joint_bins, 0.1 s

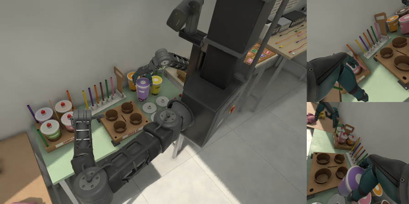R joints 37 31 -45 129 38 -92 31, 433 -47 261, -2 -1 -100, 83 56 -2, 81, tips 16 -2 125, 21 94 125, 4 94 125, -12 91 121. L joints 87 93 -101 125 70 -43 20, 450 364 223, 0 0 -100, -94 34 0, 89, tips 14 5 124, 24 -98 126, 6 -99 125, -10 -40 66. Torso joints 448. Base. Camera -206 661 1151, 41 -53 -74, -75 -66 6

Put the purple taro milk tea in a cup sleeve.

134 116 122 115 122 129 129 176 128 128 128 128 128 128 128 128 128 128 128 128 128 128 128 128 128 128 128 236 128 128 128 128 128 128 128 128 128 128 128 128 128 128 128 128
